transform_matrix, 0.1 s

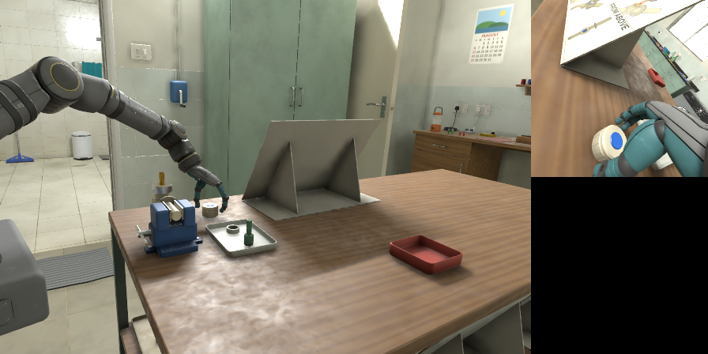R 610 120 27, 0 0 -100, 54 -84 0, 61, tips 13 3 105, 20 76 105, 5 76 106. Base. Camera 92 -649 350, 66 71 -25, 74 -68 4
matrix: 0.842 0.539 -0.003 0.610 0.539 -0.842 0.001 0.120 -0.002 -0.003 -1.000 0.027; gripper: 0.061; thumb: 0.013 0.003 0.105; index: 0.020 0.076 0.105; middle: 0.005 0.076 0.106
base: 0.000 0.000 0.000

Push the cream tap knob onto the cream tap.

matrix: 0.842 0.539 -0.002 0.610 0.539 -0.842 0.002 0.119 0.000 -0.003 -1.000 0.017
